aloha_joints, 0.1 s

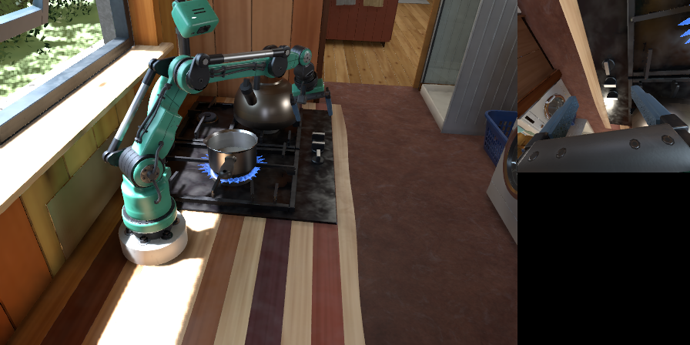R joints -47 38 96 0 68 -45, 334 354 1076, 25 27 -93, -97 0 -26, 75. Camera 305 -620 1529, -10 82 -56, 99 13 1
[-0.814, 0.657, 1.672, 0.001, 1.194, -0.792, 0.98]

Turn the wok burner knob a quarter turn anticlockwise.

[-0.817, 0.637, 1.641, -0.005, 1.187, -0.789, 0.98]
